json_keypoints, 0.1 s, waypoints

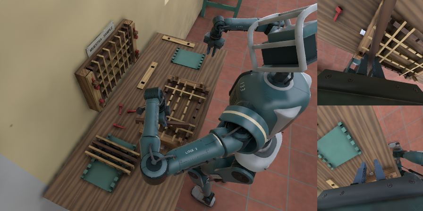R 420 -340 172, 0 0 -100, -100 1 0, 22. L 346 238 176, -22 -14 -97, 53 -85 0, 13. Base. Camera 59 678 1039, 35 -47 -81, -79 -61 1
{"right": {"points": [420.5, -339.2, 291.8, 441.4, -339.9, 171.8, 399.1, -339.5, 171.9]}, "left": {"points": [372.4, 254.0, 292.1, 355.1, 223.4, 176.2, 337.5, 251.7, 176.1]}, "base": [0.0, 0.0, 0.000]}

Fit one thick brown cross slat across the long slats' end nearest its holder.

{"right": {"points": [420.3, -338.5, 291.9, 441.5, -340.0, 171.9, 399.2, -339.6, 171.9]}, "left": {"points": [364.3, 220.7, 268.8, 337.0, 201.2, 153.1, 331.0, 220.4, 153.0]}, "base": [-0.1, -0.3, 0.000]}
